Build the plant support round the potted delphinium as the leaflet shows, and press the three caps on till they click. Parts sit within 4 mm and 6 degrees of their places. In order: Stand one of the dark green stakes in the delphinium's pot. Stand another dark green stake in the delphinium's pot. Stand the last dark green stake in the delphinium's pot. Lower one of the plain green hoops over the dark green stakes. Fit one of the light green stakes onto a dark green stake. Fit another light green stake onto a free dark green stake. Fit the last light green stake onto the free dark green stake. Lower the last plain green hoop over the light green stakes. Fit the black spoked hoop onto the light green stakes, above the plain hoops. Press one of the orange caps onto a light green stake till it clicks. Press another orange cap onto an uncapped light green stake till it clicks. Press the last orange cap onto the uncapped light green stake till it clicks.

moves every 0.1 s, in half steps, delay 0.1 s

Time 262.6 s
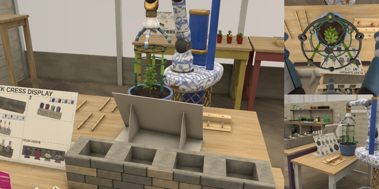C523 R512585629501600499570499429142t500392628i594554630m406554630e554523700

hold
hold
R502490494500494500500t500505504i494497504m506497504
R506482490500490500500t500511509i489494508m511494508
R518474482500482500500t500512510i488494509m511493509
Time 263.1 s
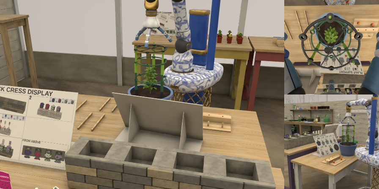C523 R513583628501600499572499431142t500394629i593553631m407554631e553524699

R531470476500476500500t500512509i489494508m511494508
R551466469500468500500t500512509i491495507m509495507
R569466468500464500500t500511507i490494507m510494507
R586470470500462500500t500511506i489494507m511494507
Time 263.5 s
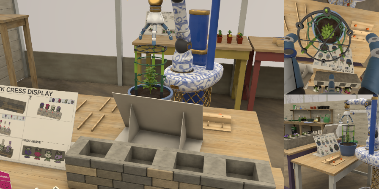C523 R521577623501600499584499446142t500409642i580546640m420546640e554524697

R596478477500462500500t500510504i490494505m510494505
R604488484500462500500i491495503m510494503
R609498493501462498500t500505501i492495501m508495501
R608514501501464498500t500504500i490494501m510494501
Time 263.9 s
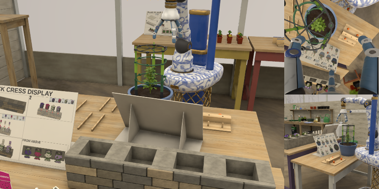C523 R538573618500600500595500468142t500420646i570540646m431540646e558523697

R605530506500464500500t500505500i489493500m511494500
R596550513500466500500t500507500i489494500m511494500
R586564518501468498500t500510500i490494500m510494500
R570580520501472498500t500509500i489494500m510494500
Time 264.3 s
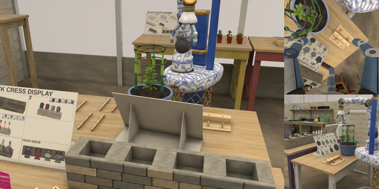C523 R563581619500600500600500497117t500428647i556532646m445532647e565522701

R557592519498476499500t500509500i489494500m511494500
R544600518498482499500t500508500i489494500m510494500
R534602518500484500500t500508500i489494500m510494500
R524606514501486498500t500509500i490494500m510494500
